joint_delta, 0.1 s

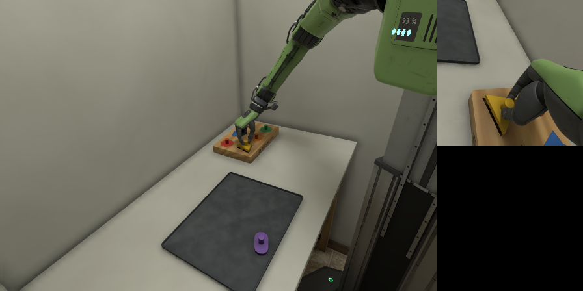R joints -52 58 61 30 64, 134 -577 71, 3 7 -100, 100 -8 3, 3, tips 15 34 124, 16 60 125, 7 45 63, -10 42 56. Torso joints 870. Base. Camera 550 264 632, -28 -81 -52, -92 38 -9

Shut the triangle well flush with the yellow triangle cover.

R506494498497491497t501510497i501490497m500500500r500500500 B500500500
